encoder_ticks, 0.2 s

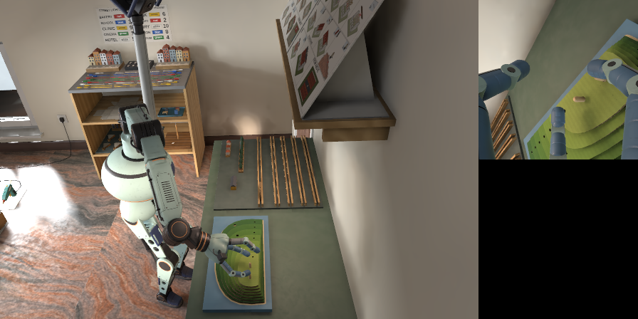R joints 50 65 59 79 56 61, 625 -446 971, 83 24 -50, -47 -18 -86, 69, tips 0 -42 146, 37 21 147, -37 21 147. Torso joints 320. Base. Camera 879 -1192 1909, -27 77 -57, 95 30 -6
2615,2789,2721,2949,2686,2747,69,0,-42,146,37,21,147,-37,21,147,320,0,0,2048

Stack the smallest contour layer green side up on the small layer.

2615,2770,2732,2918,2711,2688,48,0,-30,146,26,15,147,-26,15,147,320,0,0,2048
